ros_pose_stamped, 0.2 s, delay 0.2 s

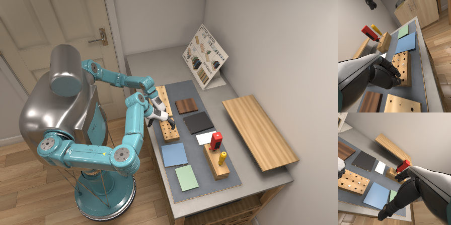R 462 1 257, 0 0 -100, 100 0 0, 96, tips 15 -12 123, 21 106 124, 4 106 125. L 440 190 98, 0 0 -100, -79 61 0, 0, tips 15 -39 124, 24 -56 126, 7 -51 125. Base. Camera 529 -694 1219, -2 63 -78, 100 4 0
right_pose: {position: {x: 0.4621, y: 0.0012, z: 0.2568}, orientation: {x: -0.707, y: -0.707, z: 0.000, w: 0.000}}
right_gripper: {position: 0.0960}
right_thumb: {thumb_x: 0.0150, thumb_y: -0.0120, thumb_z: 0.1231}
right_index: {index_x: 0.0212, index_y: 0.1056, index_z: 0.1243}
right_middle: {middle_x: 0.0040, middle_y: 0.1063, middle_z: 0.1253}
left_pose: {position: {x: 0.4403, y: 0.1899, z: 0.0975}, orientation: {x: -0.441, y: 0.898, z: 0.001, w: 0.000}}
left_gripper: {position: 0.0000}
left_thumb: {thumb_x: 0.0148, thumb_y: -0.0395, thumb_z: 0.1243}
left_index: {index_x: 0.0235, index_y: -0.0559, index_z: 0.1255}
left_middle: {middle_x: 0.0068, middle_y: -0.0515, middle_z: 0.1251}
base: {forward: 0.0000, left: 0.0000, turn_left: 0.000}

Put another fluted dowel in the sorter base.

right_pose: {position: {x: 0.4621, y: 0.0010, z: 0.2566}, orientation: {x: -0.707, y: -0.707, z: 0.000, w: 0.000}}
left_pose: {position: {x: 0.4045, y: 0.2793, z: 0.0918}, orientation: {x: -0.440, y: 0.898, z: 0.003, w: -0.001}}
left_thumb: {thumb_x: 0.0150, thumb_y: -0.0415, thumb_z: 0.1236}
left_index: {index_x: 0.0234, index_y: -0.0538, index_z: 0.1245}
left_middle: {middle_x: 0.0067, middle_y: -0.0505, middle_z: 0.1246}
